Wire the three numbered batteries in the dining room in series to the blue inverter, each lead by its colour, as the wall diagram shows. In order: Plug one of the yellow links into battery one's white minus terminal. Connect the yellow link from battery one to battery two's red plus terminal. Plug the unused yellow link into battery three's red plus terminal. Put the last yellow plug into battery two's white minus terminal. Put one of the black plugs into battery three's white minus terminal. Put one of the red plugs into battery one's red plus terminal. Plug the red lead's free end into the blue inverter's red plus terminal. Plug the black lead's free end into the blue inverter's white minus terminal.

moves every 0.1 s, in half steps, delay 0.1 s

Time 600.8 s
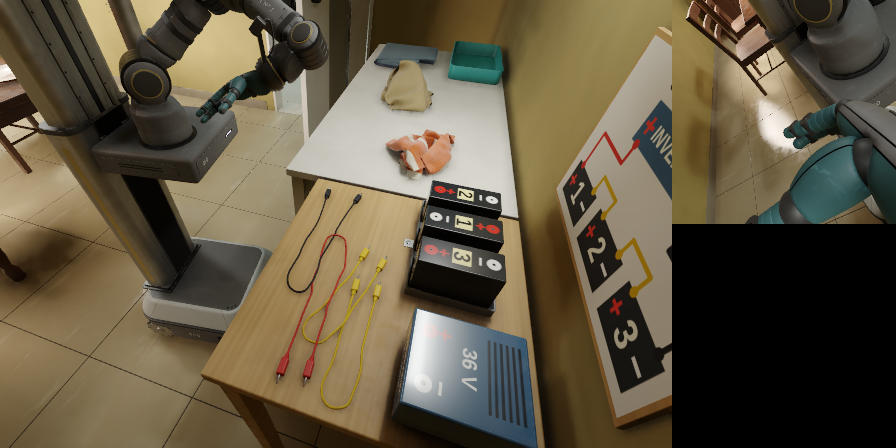C545 R442567392447531421433542562081t513490603i518589604m503590605e431531465

hold
R501494498
R501480498e500482500
R501462498e500464500
R498444499e498446499
R498436499e498440499
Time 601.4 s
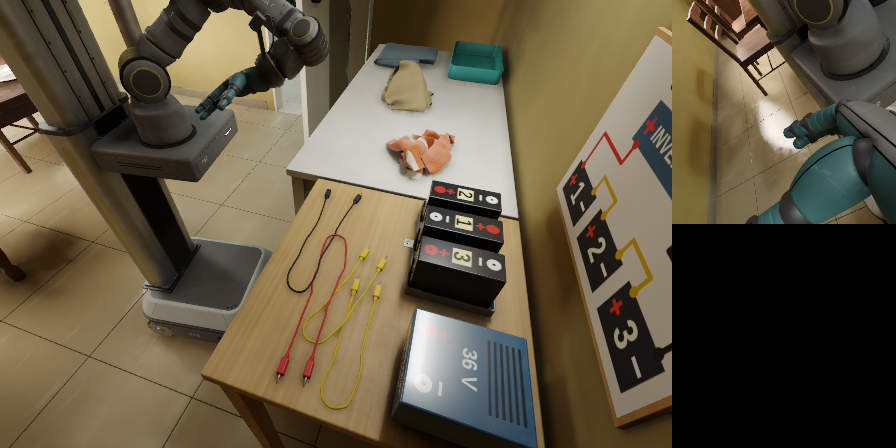C545 R443565392447531421433542561081t513490603i518589604m503590605e431529465

R500434500e498440499
R501444498e500444500
R501462498e504454502
hold
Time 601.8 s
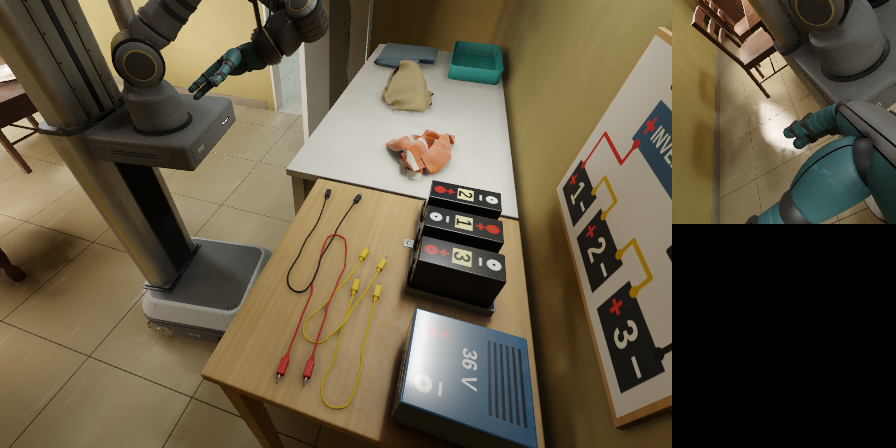C545 R443555392447531421433542561081t513490603i518589604m503590605e431519465

hold
hold
hold
hold
B504493497
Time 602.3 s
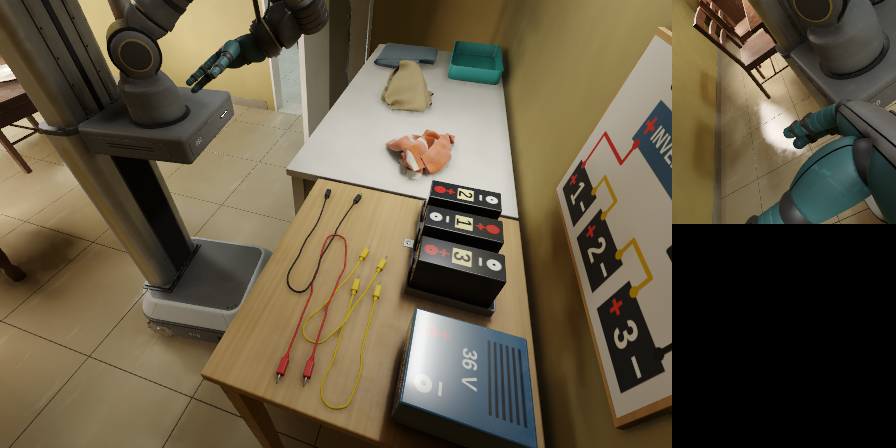C545 R443552392447531421433542561081t513490603i518589604m503590605e431516465

B510481491
B518466485
B523455480
B527448477
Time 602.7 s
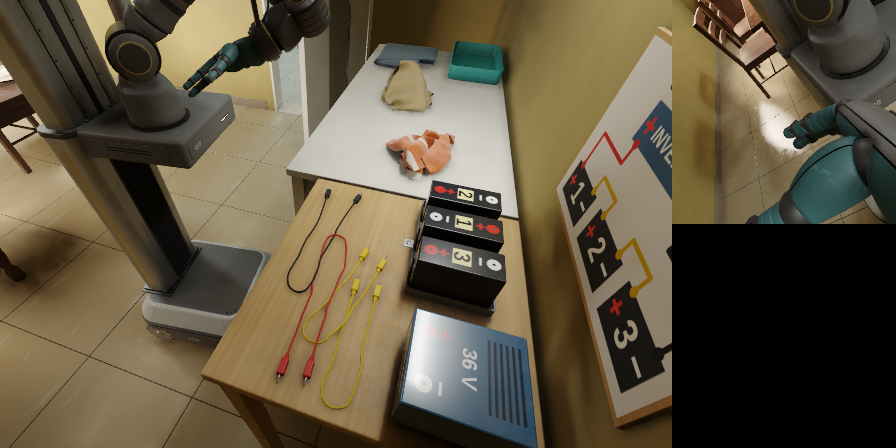C545 R443552383445530422434542563081t513490603i518589604m503590605e434516456

B528445476
B528446476
B525451478
B521461482
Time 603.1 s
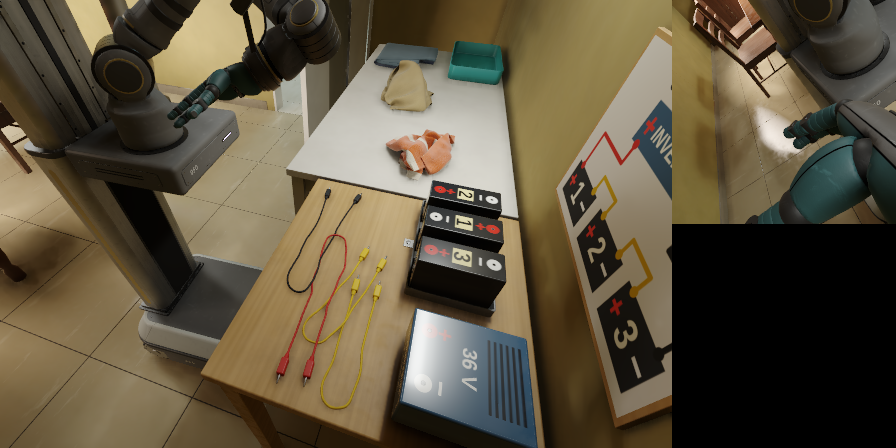C545 R446552351439531427439542568081t513490603i518589604m503590605e443516423

B514473488
B507487494
B509494497
B522493496
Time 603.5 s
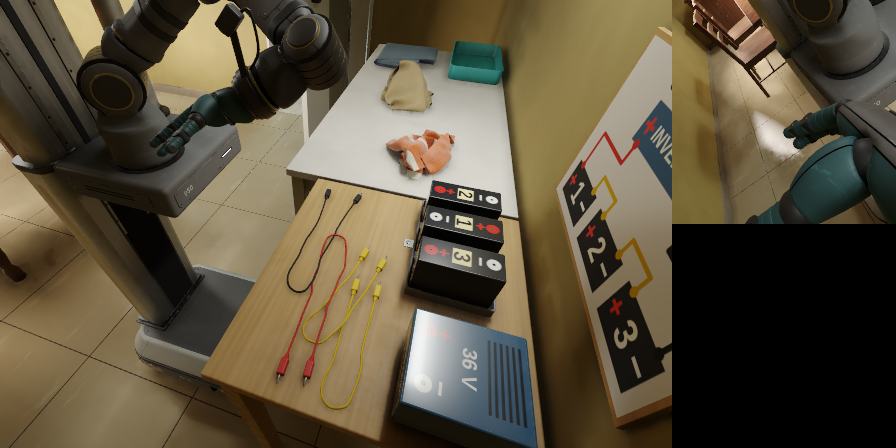C545 R447553338437531429441541570081t513490603i518589604m503590605e445516413

B536488493
B543485491
B539486492
B525491495
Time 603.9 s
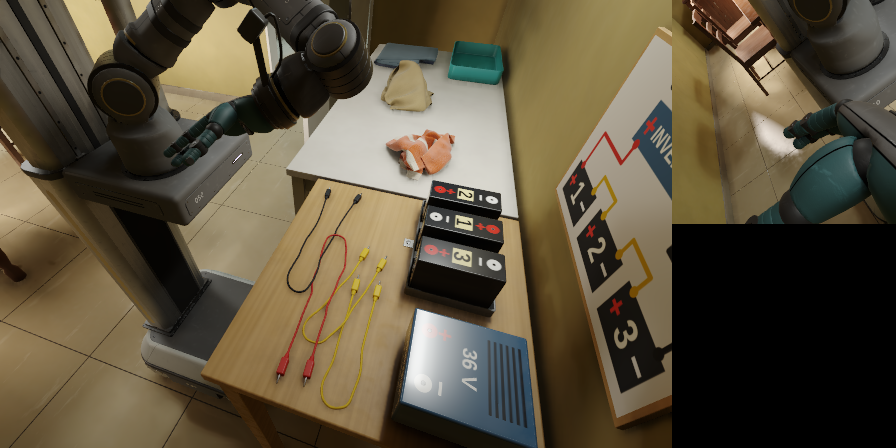C545 R456552330436531429442542570081t513490603i518589604m503590605e455516405

hold
hold
hold
hold
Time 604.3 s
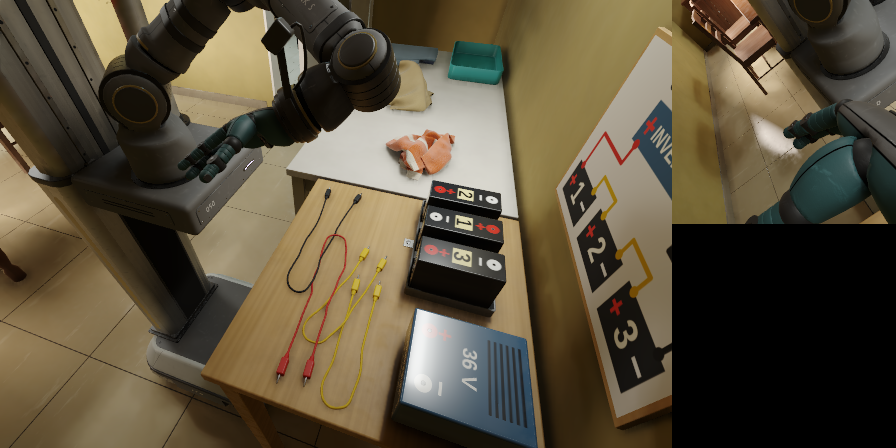C545 R460552326435531430443542571081t513490603i518589604m503590605e460515400

hold
hold
hold
R501502498
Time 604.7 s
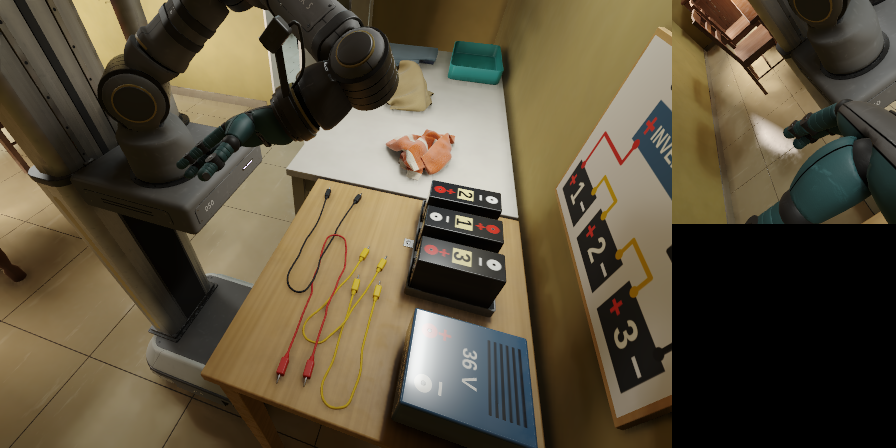C545 R460552326435531430443542571081t513490603i518589604m503590605e460516400

R500518496503502495500
R501550494507506488500
R501592494511514474500
R505636498516526461500e508504450
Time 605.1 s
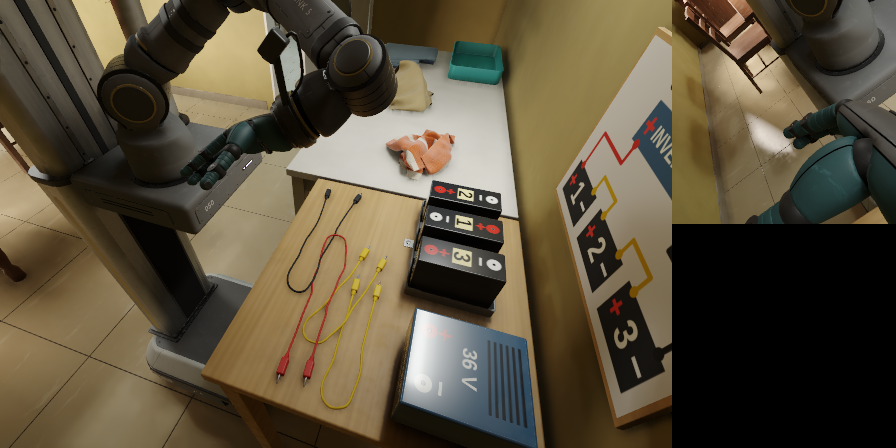C545 R460557325435534432446542573081t513490603i518589604m503590605e461516399

R512674511519540447500e506502433
R523698530521556434500e501502417
R540708553523576426500e497502408
R564700572523598422500e488504399
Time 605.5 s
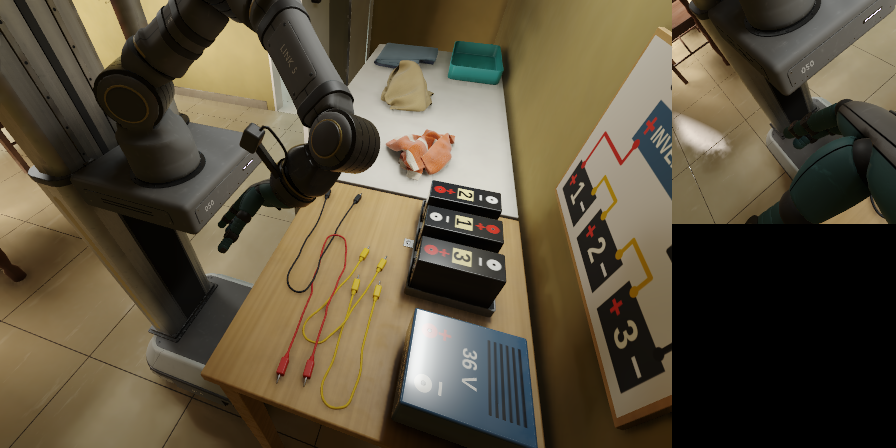C545 R463585328435559451477546586081t513490603i518589604m503590605e462517390

R591678585525620423500e478502393
R621642584529640429500e467502392
R641596571533654438500e457500393
R653552545539662448500e447500399
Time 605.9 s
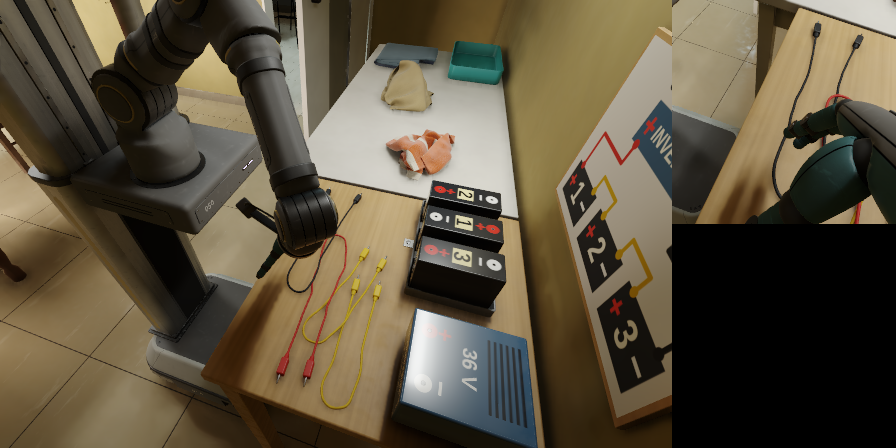C545 R478615343450586500551529581081t513490603i518589604m503590605e460518374

R652512513544662460500e439498406
R640484484550656470500e435496418
R618464461554642479500e435496430
R592456447554624483500e440496443
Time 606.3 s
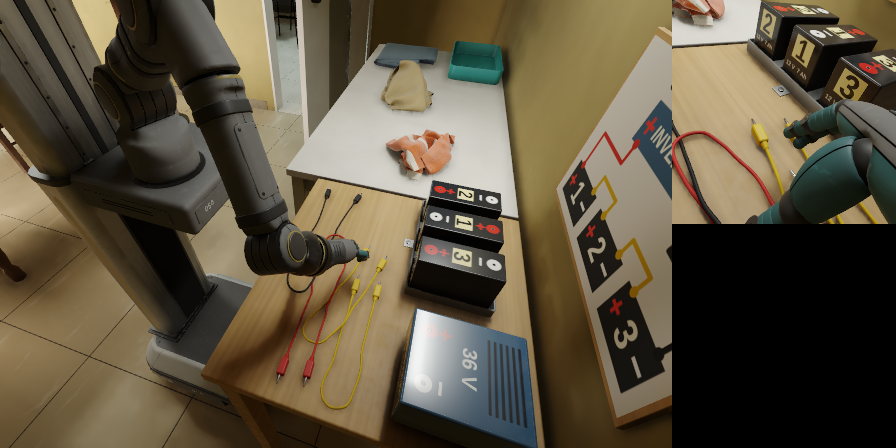C545 R503618347493587549599501512081t513490603i518589604m503590605e451518359

R568458444550602488500e446498456
R545464449540578492500e456498468
R529474463528554494500e470498480
R514486478515530497500
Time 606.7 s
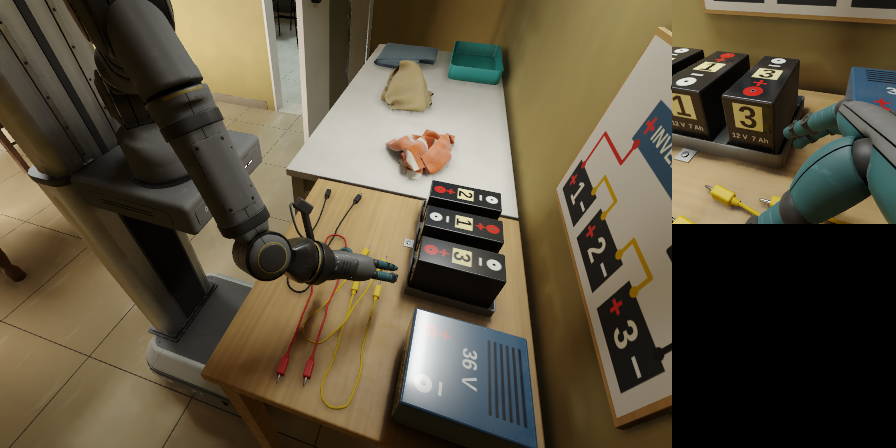C545 R515611339531570564590499457081t513490603i518589604m503590605e443518351

hold
R502498496503504499500
hold
hold
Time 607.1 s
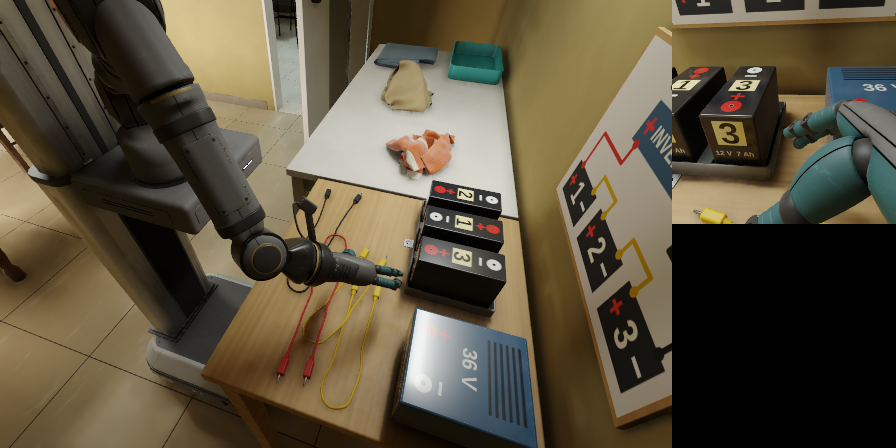C545 R517610337538567564586500449081t513490603i518589604m503590605e440518349

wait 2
Ri499500500m500492500
Ri497500500m500471494
Ri496500500m501453476
Ri496500500m502456463
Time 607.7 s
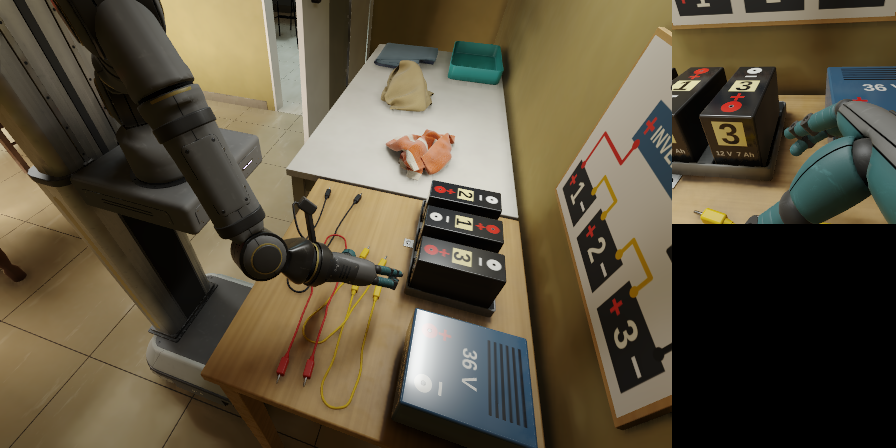C545 R517610337538567564586500449078t513490603i516589604m503572603e440518349

Rm502474466
hold
hold
Rm500500495
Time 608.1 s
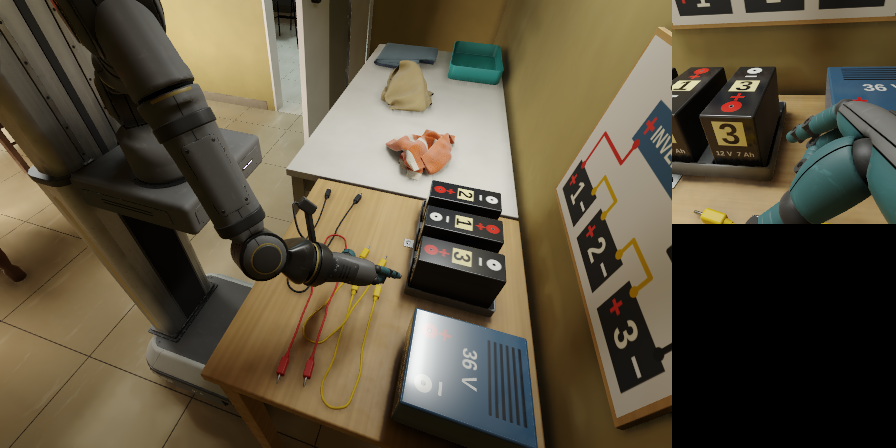C545 R517610337538567564586500449060t513489603i513588604m505537567e440518349

R501508503t500503501i500496501
R504534514t500509501i500490501
R508562523498498499500t500511501i500488501
R509582530t500512500i500491499
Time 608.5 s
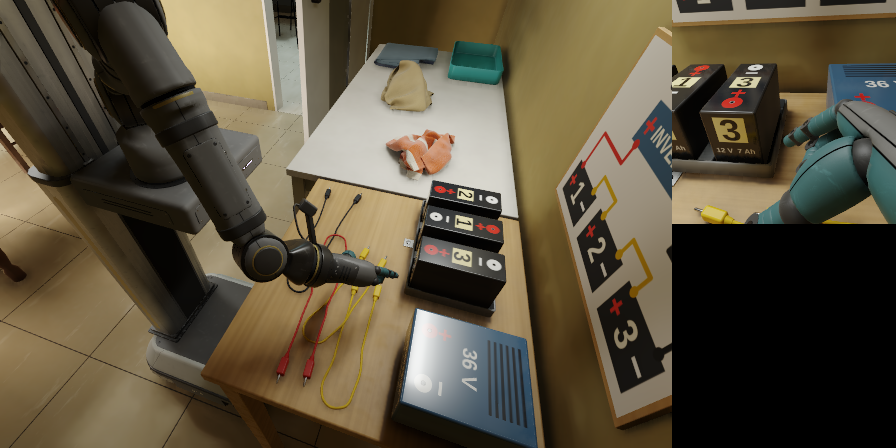C545 R517612338538567564586500449051t513495605i513580606m505537563e441518349

R509580530497498501500t500511500i500491499
R505556521t500512500i500490500
R503528511t500513500i500488500
Rt500507500i500493500
